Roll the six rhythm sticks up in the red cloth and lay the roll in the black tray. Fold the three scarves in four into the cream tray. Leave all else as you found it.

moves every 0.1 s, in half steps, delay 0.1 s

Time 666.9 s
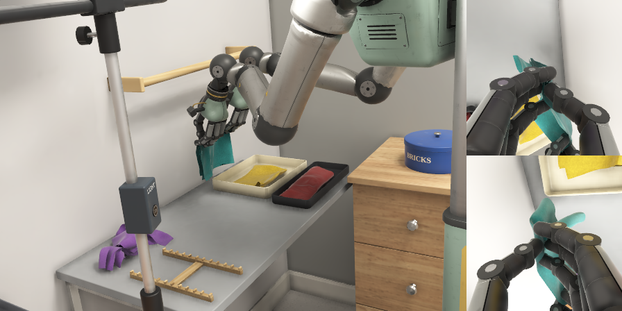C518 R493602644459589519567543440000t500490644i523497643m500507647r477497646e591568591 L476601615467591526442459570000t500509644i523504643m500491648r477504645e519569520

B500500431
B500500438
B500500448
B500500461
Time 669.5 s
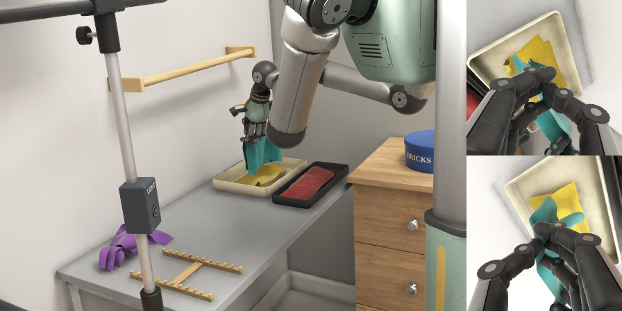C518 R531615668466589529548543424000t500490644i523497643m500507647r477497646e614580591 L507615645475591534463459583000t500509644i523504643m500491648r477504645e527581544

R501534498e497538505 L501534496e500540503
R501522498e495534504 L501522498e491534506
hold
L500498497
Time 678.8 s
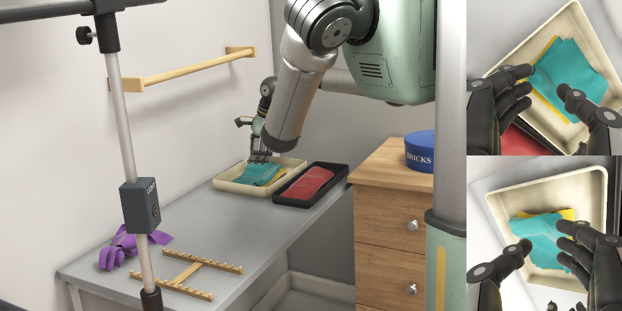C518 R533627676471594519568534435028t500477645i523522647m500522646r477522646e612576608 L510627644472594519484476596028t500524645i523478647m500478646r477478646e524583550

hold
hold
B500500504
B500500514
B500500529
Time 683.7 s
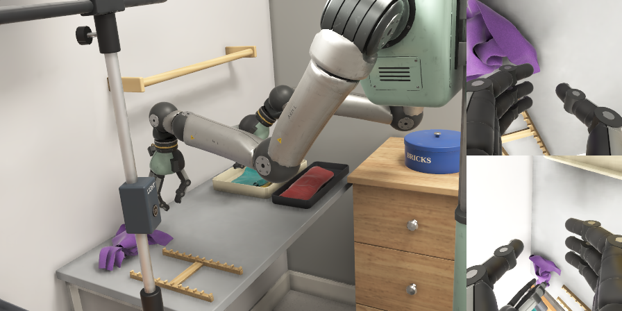C518 R492617620431570520567571478049t500466645i523533647m500533646r477533647e618594607 L448630573493599507588503548026t500523645i523479647m500479646r477479646e518586508

R517490493504494515500 L490504490496538499500
R517490493505496513500 L492506490496538499500
R517490493505496513500 L494506491496536499500
R517490490505496513500 L494508491496536499500
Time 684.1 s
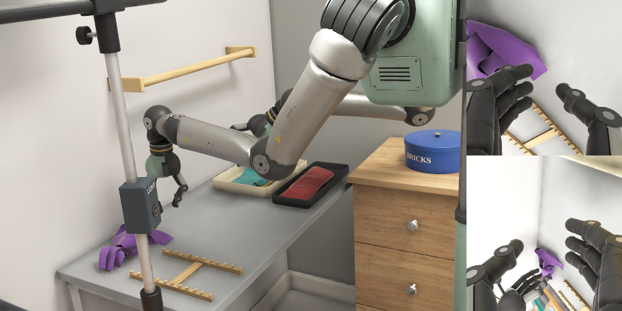C518 R496615618424562519560579483049t500466645i523533647m500533646r477533647e628592611 L446631571495600505598504521026t500523645i523479647m500479646r477479646e516584508

R515490493505496513500 L492506490497536500500
R515490493504496515500 L494506491497536500500
R515492493504496515500 L495506494496536499500
R516490492506496516500 L495510494496538499500
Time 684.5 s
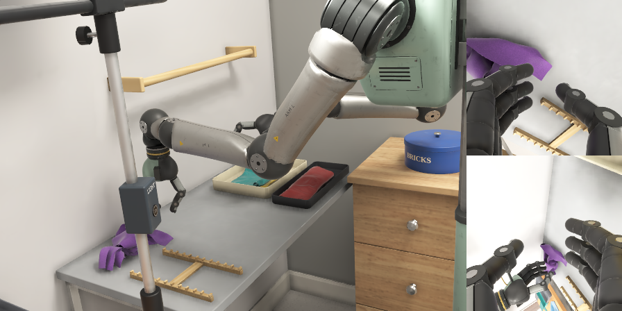C518 R499613617417553518552585488049t500466645i523533647m500533646r477533647e636591611 L444633569496600504600504494026t500523645i523479647m500479646r477479646e515583508

R522486489507496522500 L492520490497538500500
R528480485506496529500 L489530488498538499500
R530480485507496532500 L491534489498536496500
R528480485507494532500 L493536493497534498500
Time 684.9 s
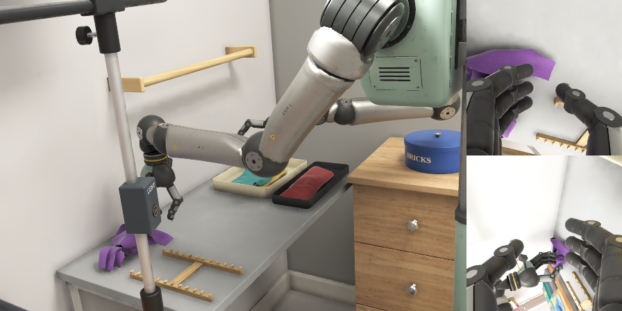C518 R503610615409538517537592493049t500466645i523533647m500533646r477533647e646589609 L442638567498600502594502465026t500523645i523479647m500479646r477479646e512582508

R521484488505496528500 L496532492498528499500
R513490492503498520500 L498520496500520500500
R507494493 L500510497500512500500
R503498495500500503500
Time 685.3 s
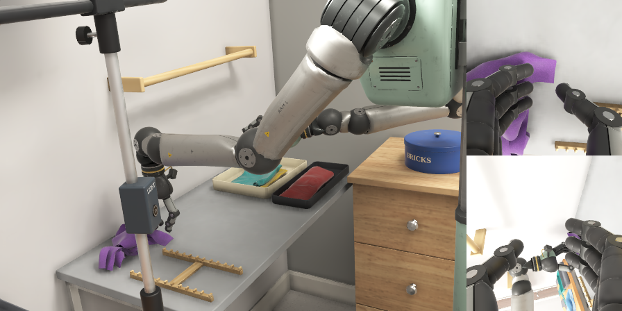C518 R507606612403518515518598497049t500466645i523533647m500533646r477533647e653588606 L441645566500600500583500445026t500523645i523479647m500479646r477479646e508580508

hold
hold
R501498498 L501504498
L500508500
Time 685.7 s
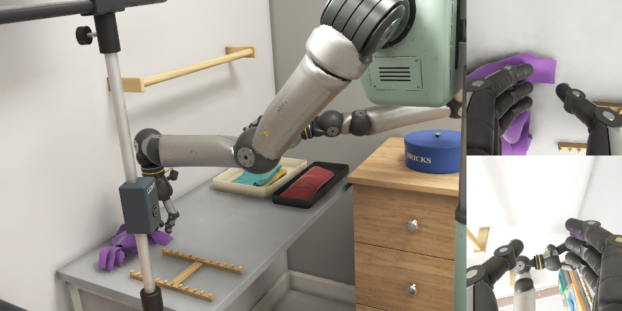C518 R508606612403518515517598497049t500466645i523533647m500533646r477533647e653588605 L441645566500600500583500444026t500523645i523479647m500479646r477479646e508580508

L498514499
L498518499502500501500
L498520499
L498520499
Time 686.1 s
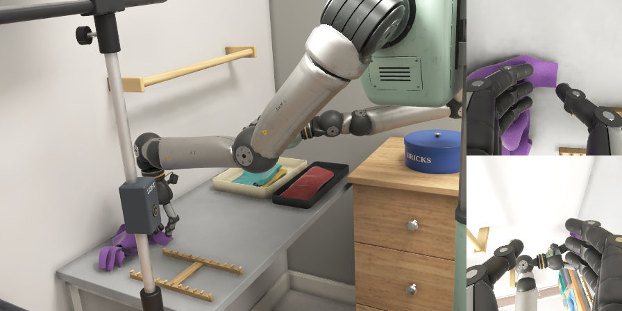C518 R507606612403518515517598497049t500466645i523533647m500533646r477533647e653588606 L441649567499600501583501444026t500523645i523479647m500479646r477479646e507579508

L498514499502500501500
L500510497
hold
hold
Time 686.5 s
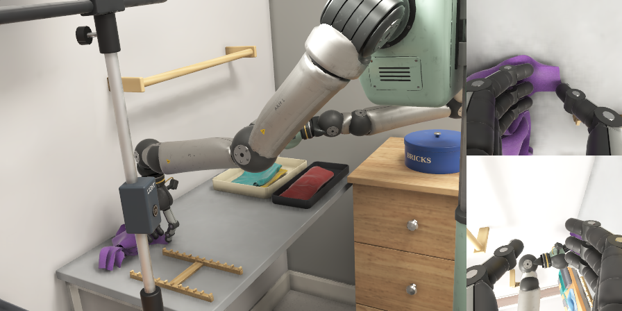C518 R507606612403518515517598497049t500466645i523533647m500533646r477533647e653588606 L440652567499600501583501444026t500523645i523479647m500479646r477479646e507579507

hold
hold
L503500500
L503504500
L501504498
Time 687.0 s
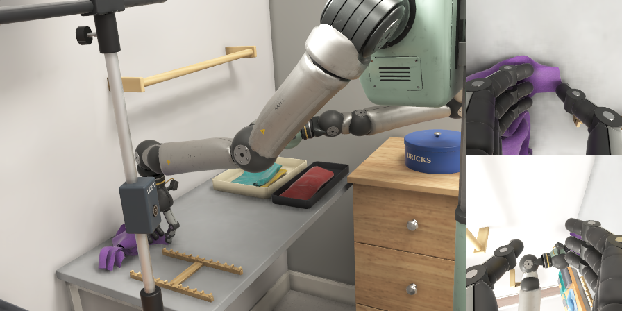C518 R508606612403518515517598497049t500466645i523533647m500533646r477533647e653588606 L440653567499600501583501444026t500523645i523479647m500479646r477479646e507579507

L501504498t500499500
L501506498
hold
L501504498m500499501
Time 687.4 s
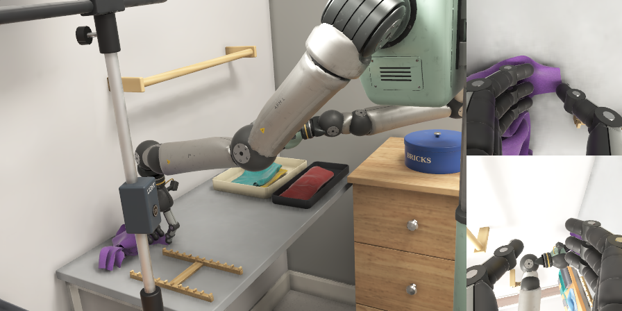C518 R508606612403518515517598497049t500466645i523533647m500533646r477533647e653588606 L440653567499600501583501444026t500523645i523479647m500480646r477479646e506578508

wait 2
R501498498 L502504497
Lm500498501
Lt500499500
Lr500500501
Lm500497501
Lt500499500
Lt500497500i500503500m500503500r500503500
L502506497500500500500t500495500i500505500m500505500r500506500
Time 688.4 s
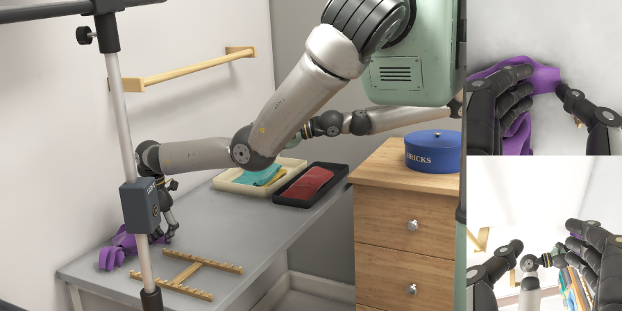C518 R508606612403518515517598497049t500466645i523533647m500533646r477533647e653588606 L440653567499600501583502444025t500522645i523479647m500480647r477480647e506578508

hold
Lt500495500i500505500m500505500r500505500
Lt500495500i500505500m500504500r500505500
Lt500495500i500505500m500504500r500505500
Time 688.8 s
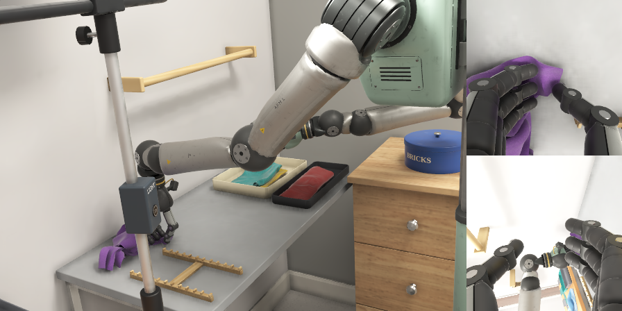C518 R508606612403518515517598497049t500466645i523533647m500533646r477533647e653588606 L440653567499600501583502444015t500518645i523484647m500485646r477486647e506578508

Lt500495500i500505500m500504500r500505500
Lt500495500i500505500m500504500r500505500
Lt500495500i500505500m500504500r500505500
Lt500495500i500505500m500504500r500505500
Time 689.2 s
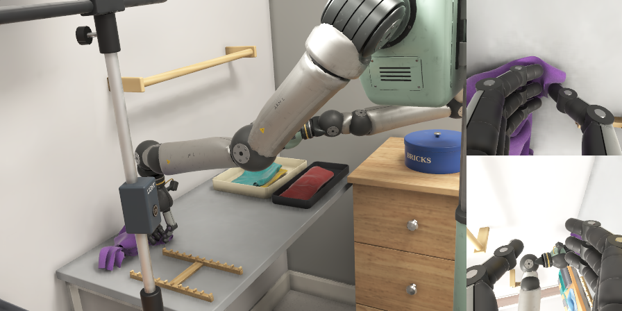C518 R508606612403518515517598497049t500466645i523533647m500533646r477533647e653588606 L440653567499600501583502444005t500513645i523490647m500490646r477492646e506578508

Lt500495500i500505500m500504500r500505500
Lt500495500i500505500m500504500r500505500
Lt500495500i500505500m500504500r500505500
Lt500494500i500506500m500505500
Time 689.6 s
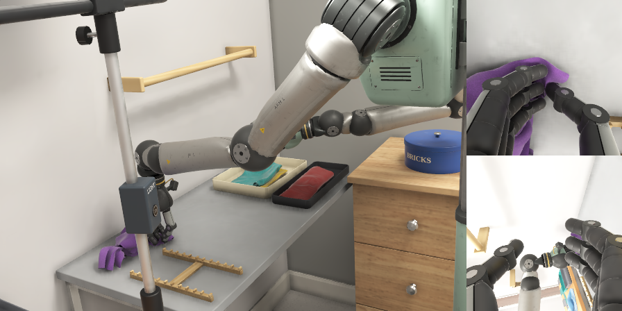C518 R508606612403518515517598497049t500466645i523533647m500533646r477533647e653588606 L440653567499600501583502444000t500510646i523496647m500492647r477498647e506578508

Lt500495498i500502499m500503499r500502499
Lt500488495i500505497m500507497r500504498
Lt500483491i500507496m500511495r500507496
L502506497t500482491i500507497r500507497
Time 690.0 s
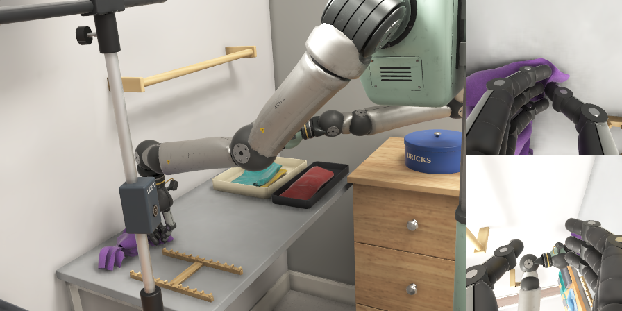C518 R508606612403518515517598497049t500466645i523533647m500533646r477533647e653588606 L440653567499600501583502444000t500509646i523501645m500492647r477503645e506578508

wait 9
L502506497
hold
hold
hold
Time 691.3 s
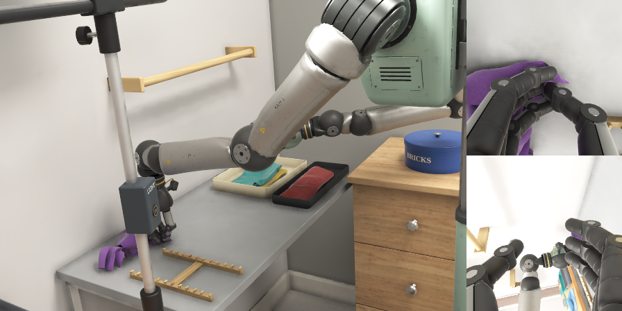C518 R508606612403518515517598497049t500466645i523533647m500533646r477533647e653588606 L440653567499600501583502444000t500508645i523505643m500491647r477507643e506578508

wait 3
L502500497
L502498497
L502494497500500503500
L504488498
L504484498
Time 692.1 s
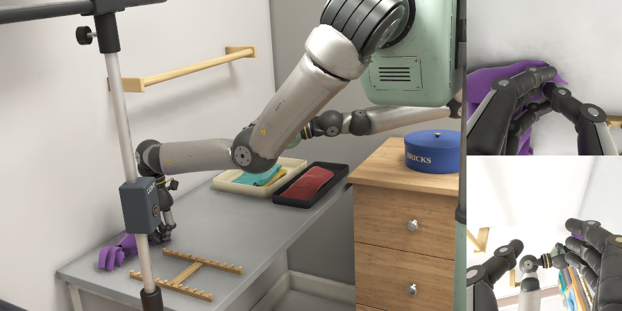C518 R507606612403518515517598497049t500466645i523533647m500533646r477533647e653588606 L440652567498600501583503444000t500506645i523505643m500490648r477507643e507580507

L501482498
L501484498
L501484498502498501500
L504480498503500502500
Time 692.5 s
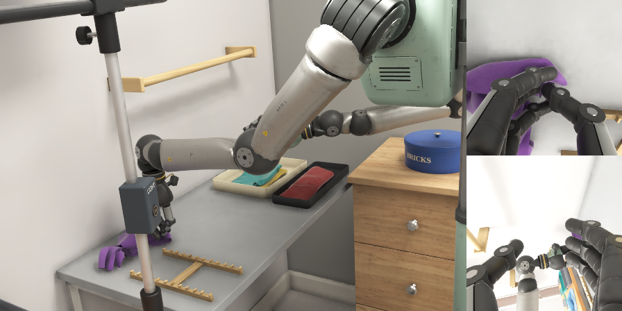C518 R508606612403518515517598497049t500466645i523533647m500533646r477533647e653588606 L440649567497600501583503445000t500505644i523505643m500489648r477507643e508580507

L504476498504502505500
L504472498504504508500
L504470498504504508500
L502468497505504506500
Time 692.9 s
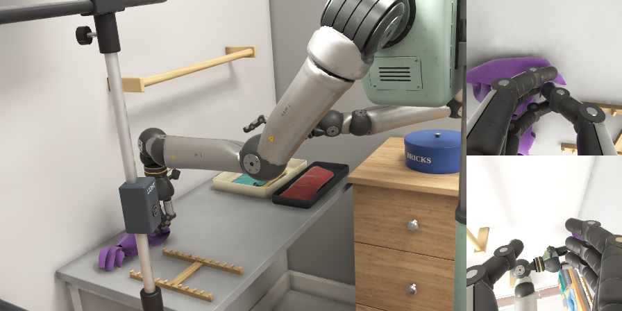C518 R508606612403518515517598497049t500466645i523533647m500533646r477533647e653588606 L441644567493600505582508443000t500505644i523505643m500489648r477507643e511583505

L504468498505506506500
L504466498505506506500
L504470498504504505500
L504474498504502505500
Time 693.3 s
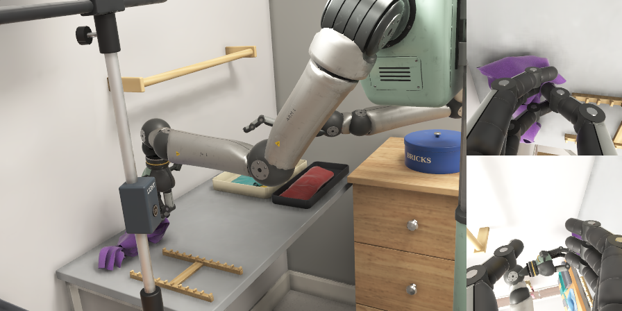C518 R508606612403518515517598497049t500466645i523533647m500533646r477533647e653588606 L441636567488599509579515441000t500505644i523505643m500489648r477507643e515586503

L503480500502502504500
hold
L501496498
hold
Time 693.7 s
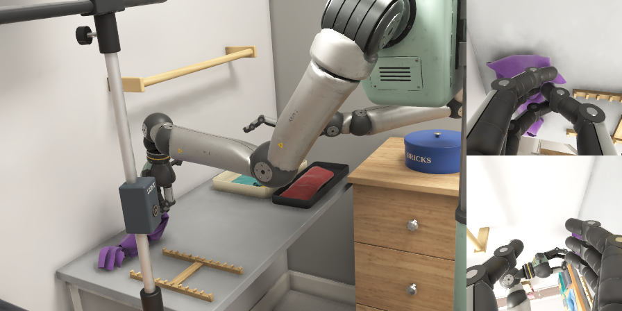C518 R508606612403518515517598497049t500466645i523533647m500533646r477533647e653588606 L441634567487599510578517440000t500505644i523505643m500489648r477507643e516587503

L501498498502500501500
hold
hold
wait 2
L503488500502500504500
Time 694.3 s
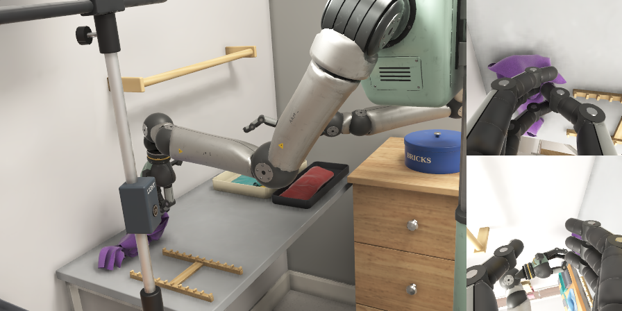C518 R508606612403518515517598497049t500466645i523533647m500533646r477533647e653588606 L441634567486598511578517440000t500505644i523505643m500489648r477507643e516587503

L506476499505502506500
L507464500509504509500
L509454501509504511500
L510452502510504514500t500487493
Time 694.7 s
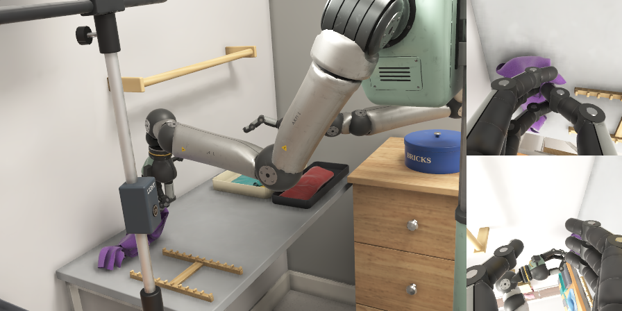C518 R508606612403518515517598497049t500466645i523533647m500533646r477533647e653588606 L442629567482597514576523440000t500505644i523505643m500489648r477507643e519588502

L510452502511506512500
L510452502511506512500
L510452502511504512500
L512452504512504514500
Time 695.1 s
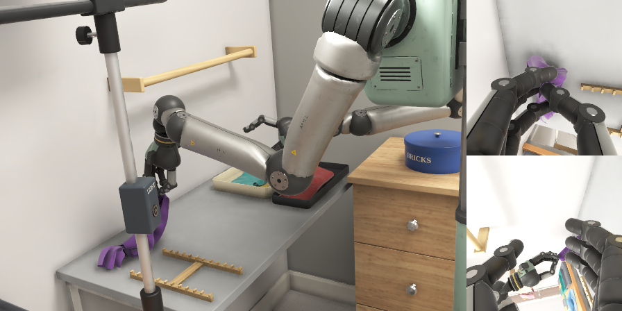C518 R508606612403518515517598497049t500466645i523533647m500533646r477533647e653588606 L444617568472593524571537439000t500505644i523505643m500489648r477507643e525592501

L512452504512506514500
L514454505512506514500
L514454508512504514500
L517454507512504514500
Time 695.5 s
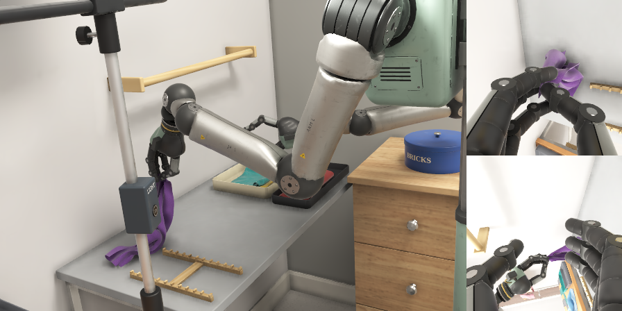C518 R508606612403518515517598497049t500466645i523533647m500533646r477533647e653588606 L446608570465588532565548440000t500505644i523505643m500489648r477507643e529593501

L515454506514506512500
L515454506514506512500
L515454506512504514500
L514454508512504514500
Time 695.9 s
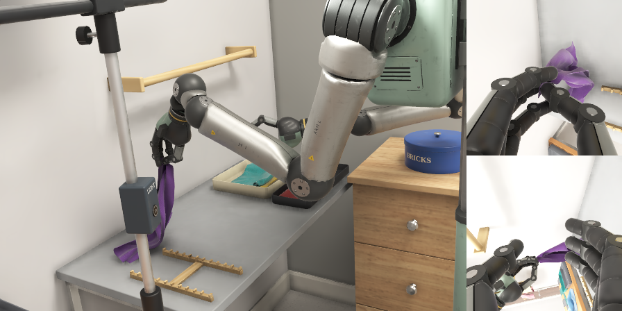C518 R508606612403518515517598497049t500466645i523533647m500533646r477533647e653588606 L449598572458580542557559443000t500505644i523505643m500488648r477507643e534595501

L515454506515506513500
L517454507515506513500
L517454507512504514500
L515454506512504514500
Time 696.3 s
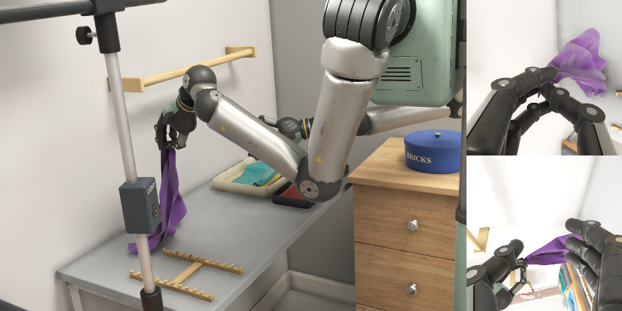C518 R508606612403518515517598497049t500466645i523533647m500533646r477533647e653588606 L453588574452571552549570448000t500505644i523505643m500488649r477507643e538596500

L515454503514504512500
L517456504514504512500
L518456505512502511500
L517454504513502509500
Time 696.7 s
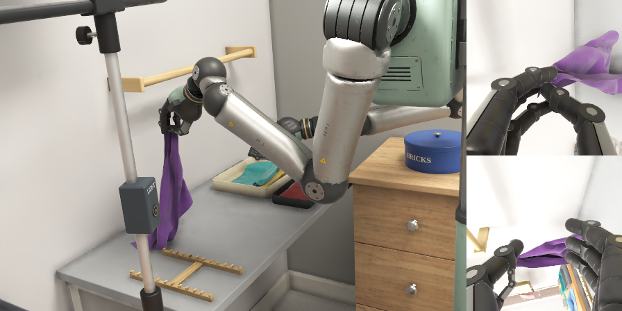C518 R508606612403518515517598497049t500466645i523533647m500533646r477533647e653588606 L456578576448561560540579454000t500504644i523505643m500488649r477507643e541597499

L518454503513502509500
L519454504512502511500
L519454504512502511500e488504479
L518454503515502510500e487502481
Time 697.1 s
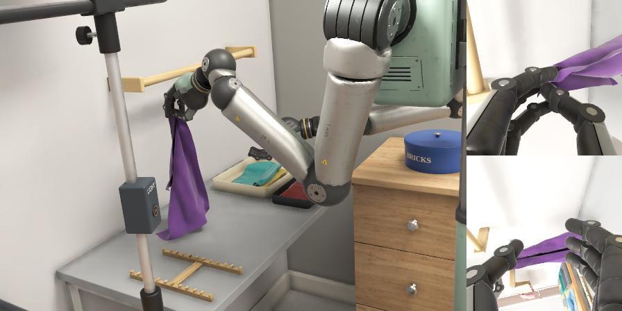C518 R508606612403518515517598497049t500466645i523533647m500533646r477533647e653588606 L460568578444551565533586461000t500504644i523505643m500488649r477507643e541597497

L518454503514504512500
L517456504512502511500
L517456504513502509500
L518454503512502511500
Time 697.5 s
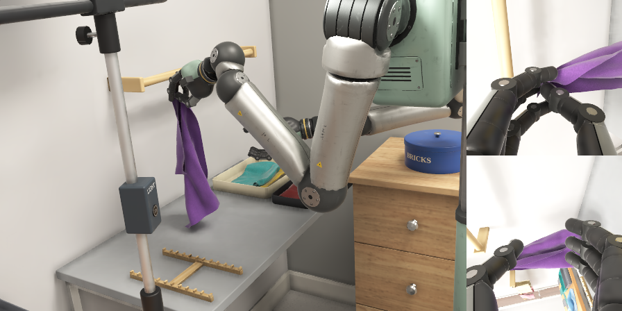C518 R508606612403518515517598497049t500466645i523533647m500533646r477533647e653588606 L464557579441539571525592470000t500504644i523505643m500488649r477507643e536598490

L518456503512502511500
L513464502510502510500
L512472501508502506500
L507484500
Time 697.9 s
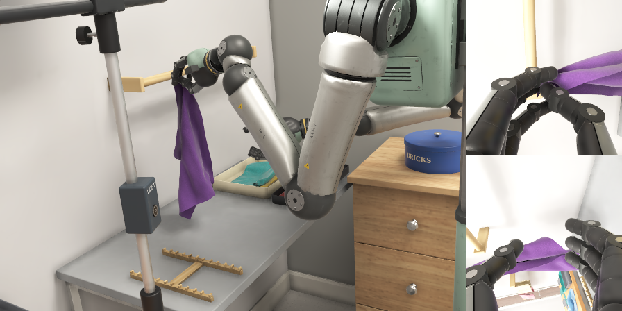C518 R508606612403518515517598497049t500466645i523533647m500533646r477533647e653588606 L466549580440530574518595477000t500504644i523505643m500488649r477507643e530597484

L503494500502500501500
hold
hold
hold
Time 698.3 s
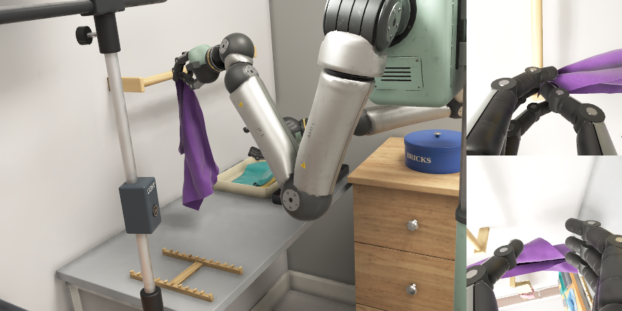C518 R508606612403518515517598497049t500466645i523533647m500533646r477533647e653588606 L467547581440528575517596478000t500504644i523505643m500488649r477507643e529597483

hold
L502500497
hold
L502500497
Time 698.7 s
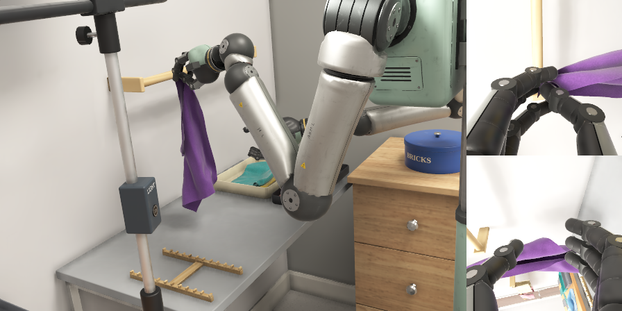C518 R508606612403518515517598497049t500466645i523533647m500533646r477533647e653588606 L467547580440528575517596478000t500504644i523505643m500488649r477507643e529597483

hold
hold
hold
hold
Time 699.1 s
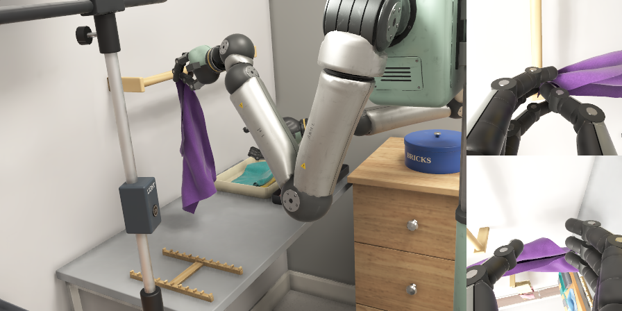C518 R508606612403518515517598497049t500466645i523533647m500533646r477533647e653588606 L467548580440528575517596478000t500504644i523505643m500488649r477507643e529597482

L501498498
hold
hold
hold
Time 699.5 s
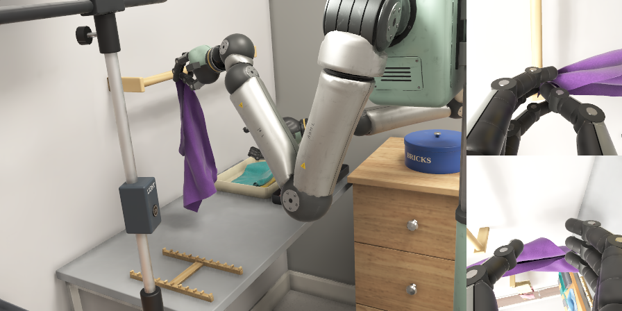C518 R508606612403518515517598497049t500466645i523533647m500533646r477533647e653588606 L467548580440528575517596478000t500504644i523505643m500488649r477507643e529597482

hold
hold
hold
hold
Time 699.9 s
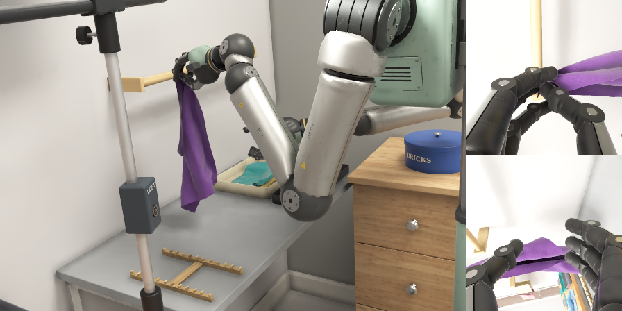C518 R508606612403518515517598497049t500466645i523533647m500533646r477533647e653588606 L467548580440528575517596478000t500504644i523505643m500488649r477507643e529597482

hold
hold
hold
hold
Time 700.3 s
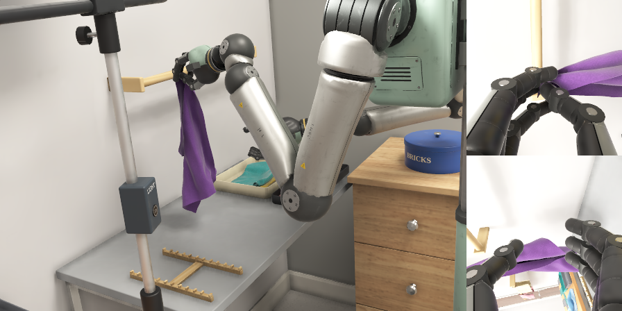C518 R508606612403518515517598497049t500466645i523533647m500533646r477533647e653588606 L467548580440528575517596478000t500504644i523505643m500488649r477507643e529597482

hold
hold
hold
hold
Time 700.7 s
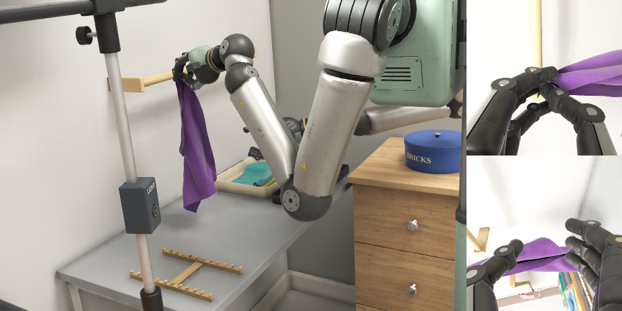C518 R508606612403518515517598497049t500466645i523533647m500533646r477533647e653588606 L467548580440528575517596478000t500504644i523505643m500488649r477507643e529597482

hold
hold
hold
hold
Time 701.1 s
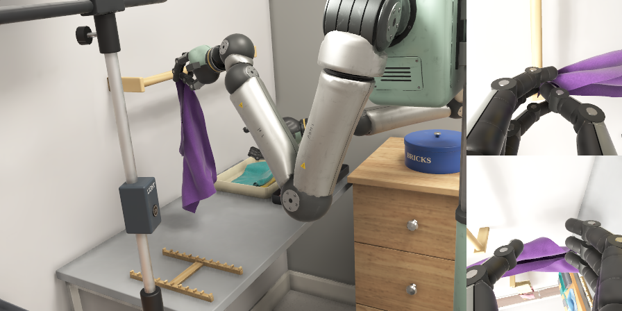C518 R508606612403518515517598497049t500466645i523533647m500533646r477533647e653588606 L467548580440528575517596478000t500504644i523505643m500488649r477507643e529597482

hold
hold
hold
hold
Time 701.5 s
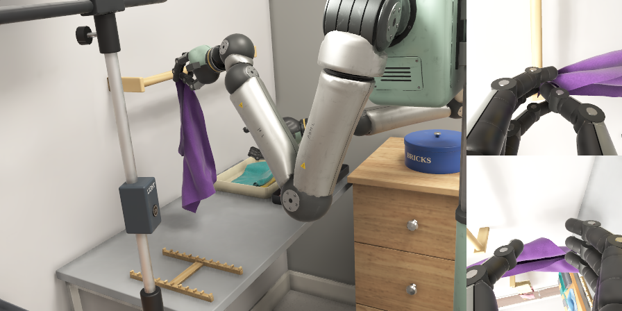C518 R508606612403518515517598497049t500466645i523533647m500533646r477533647e653588606 L467548580440528575517596478000t500504644i523505643m500488649r477507643e529597482

hold
hold
R503498495496500502500t500501500i500499500m500499500r500499500 L501498498503498495500
R504498491490500503500t500505500i500495500m500496500r500496500 L503498500509496491500
R506498487482502505500m500495500r500495500 L504500498513494485500
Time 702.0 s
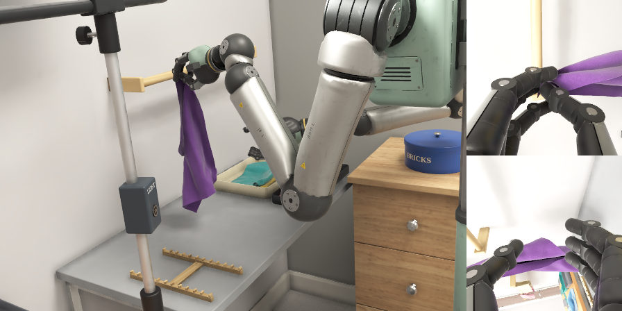C518 R508606612403517515517598496049t500466645i523533647m500533646r477533647e654588605 L467548580440528575518596479000t500504644i523505643m500488649r477507643e529597483

R508498486478502507500t500505500i500495500m500495500r500495500 L504500498515492482500
R508498486478502507500t500501500i500499500m500499500r500499500 L503498500518490481500
R507498483477502505500t500506499i500497500m500498500r500498500 L503498500519490479500
R507498483477502505500t500502500i500498500 L503500500518490478500
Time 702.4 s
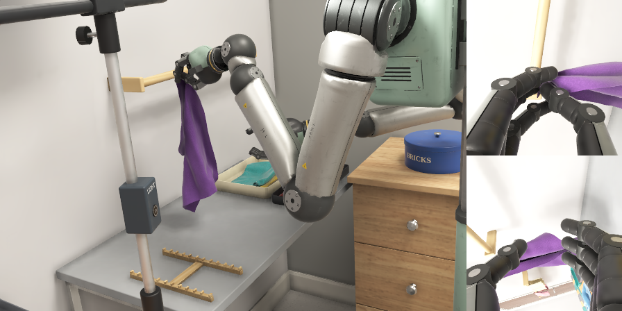C518 R509606609402516514513597481040t500470645i523528647m500528647r477528647e655589603 L468548581439527575532594491000t500504644i523505643m500488649r477507643e530598482

R508498486478502507500t500503500 L504500498517490480500
R509500484478504507500t500499500m500498500r500498500 L504500498518490481500
R507500483477504505500t500499500m500499500 L503498500518492481500
R507498483475502507500t500499500r500499500 L503498500518492478500
